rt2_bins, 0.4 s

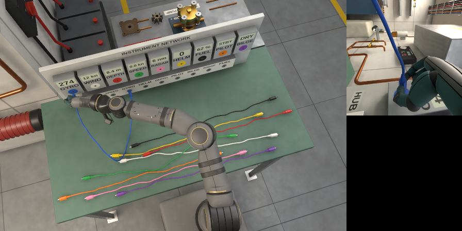R 632 392 183, 72 37 -59, -4 87 50, 4, tips 15 26 90, 16 48 92, 5 38 52. Base. Camera 71 149 1181, 35 -10 -93, -29 -96 -1

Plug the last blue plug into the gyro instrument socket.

0 130 128 128 129 128 127 255 128 128 128 128 128 128 128 128 128 128 128 128
